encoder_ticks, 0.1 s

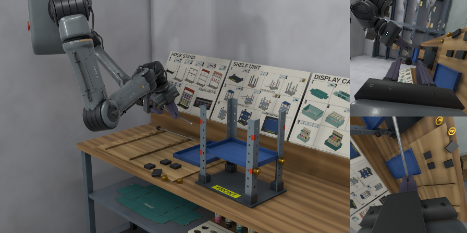R joints 9 14 -47 112 -1 -86 128, 429 -12 229, 44 10 -89, -87 -20 -45, 5. L joints 25 55 -77 89 5 50 129, 396 136 227, 22 -98 1, 0 -1 -100, 42. Torso joints 681. Base. Camera -8 -1750 754, 23 93 -28, 97 -25 -1
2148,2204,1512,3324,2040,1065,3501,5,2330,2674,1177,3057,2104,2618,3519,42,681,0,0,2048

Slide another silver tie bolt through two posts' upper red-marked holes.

2147,2203,1513,3324,2040,1065,3501,0,2335,2661,1177,3059,2097,2602,3515,42,681,0,0,2048
